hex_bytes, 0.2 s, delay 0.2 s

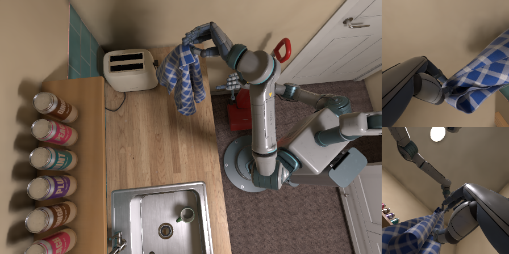R 153 921 400, -81 -47 -34, 56 -80 -23, 58, tips 15 11 122, 21 84 123, 4 85 123, -13 85 119, -28 86 105. L -7 545 364, -97 25 1, 0 4 -100, 0, tips 18 -44 121, 21 -58 122, 3 -48 123, -13 -48 119, -28 -50 106. Camera 1358, 0 98 22, 100 0 0

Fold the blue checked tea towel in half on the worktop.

7FA7E984A70973F9535FA80080080080080080080080080080080080080080080079E8167C77FD7B981CFFF800800800800800800800800800800800800800800800
